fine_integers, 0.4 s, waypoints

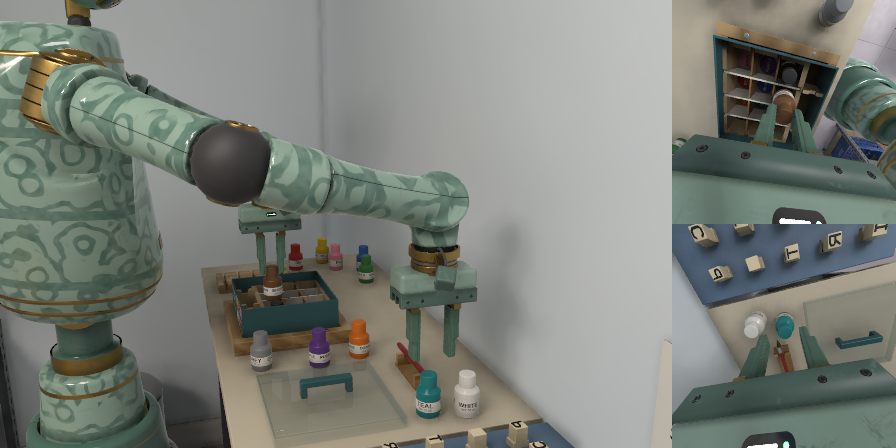R 517 -415 907, -1 -1 -100, -100 0 1, 42. L 349 -43 932, 0 -1 -100, -100 0 0, 22. Base. Camera 181 -1192 1299, 24 94 -24, 97 -25 -2
51669,-41549,90729,22135,-22176,-16,4204,34862,-4341,93218,22161,-22164,93,2209,0,0,0

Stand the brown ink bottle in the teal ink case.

51667,-41435,90480,22238,-22272,13,4204,34835,-4264,92899,22220,-22280,-44,1738,2,-48,-3
